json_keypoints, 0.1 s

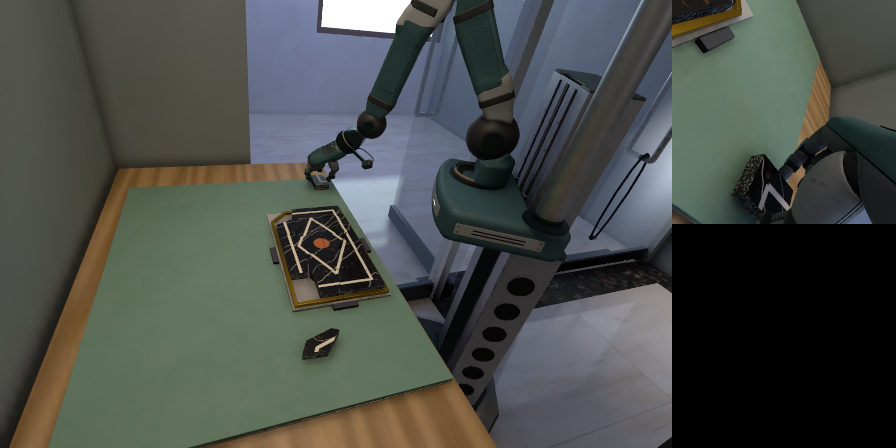R 477 -52 34, 14 -36 -92, 93 36 0, 23, tips 15 20 124, 15 72 125, 6 43 70. Base. Camera 261 866 515, 13 -82 -56, -97 -23 11
{"arm": {"points": [459.7, -8.3, 144.3, 456.6, -59.9, 33.9, 496.8, -44.2, 33.9], "thumb": [14.8, 19.7, 123.9], "index": [15.3, 72.2, 124.9], "middle": [6.3, 43.5, 70.4]}, "base": [0.0, 0.0, 0.000]}

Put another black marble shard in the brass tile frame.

{"arm": {"points": [469.2, -17.9, 148.9, 464.9, -56.3, 34.4, 492.2, -49.1, 34.5], "thumb": [15.2, 30.6, 122.1], "index": [16.4, 62.6, 123.2], "middle": [6.3, 43.5, 67.4]}}
